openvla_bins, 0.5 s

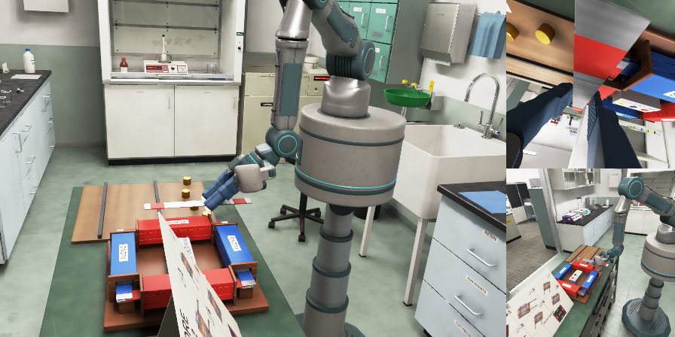R -111 91 1163, -75 66 3, 28 35 -89, 29. Base. Camera 1492, 6 -94 -35

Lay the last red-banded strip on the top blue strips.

201 153 75 128 129 128 0 128 128 128
